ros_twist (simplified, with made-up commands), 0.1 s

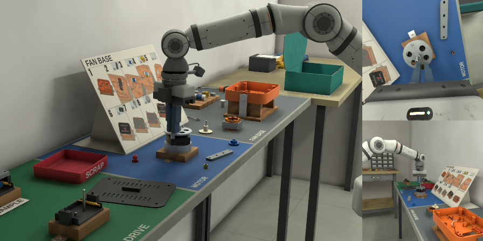R 553 477 89, 0 0 -100, -100 3 0, 9. Camera -414 1533 498, 64 -72 -26, -74 -67 2

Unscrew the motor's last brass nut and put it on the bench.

twist: {linear: {x: 0.000, y: 0.001, z: 0.003}, angular: {x: 0.01, y: 0.00, z: 2.10}}
gripper: {position: 0.000}
